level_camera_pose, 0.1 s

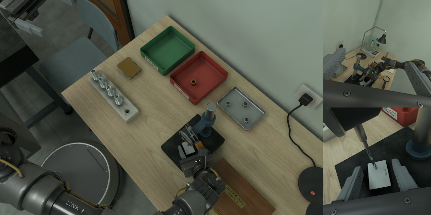R 40 993 283, -28 53 80, 94 -1 33, 53. L -298 507 487, 89 7 -45, -44 -9 -89, 110. Camera 1063, -6 91 41, 100 6 0
R510748321472553580594499533053 L425627372589507455456491411110

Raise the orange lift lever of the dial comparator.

R510748321472554580594499533053
